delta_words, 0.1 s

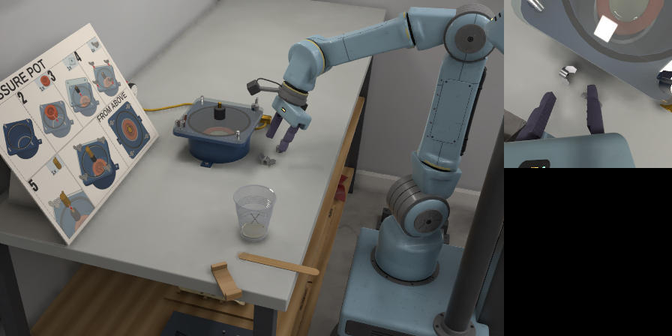R 67 682 1184, -40 90 -18, -42 -1 91, 51. Camera 732, 2 55 84, 100 -3 0

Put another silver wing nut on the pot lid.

R right 16 up 2 away 10 tipnear 1 cw 17 tipleft 1
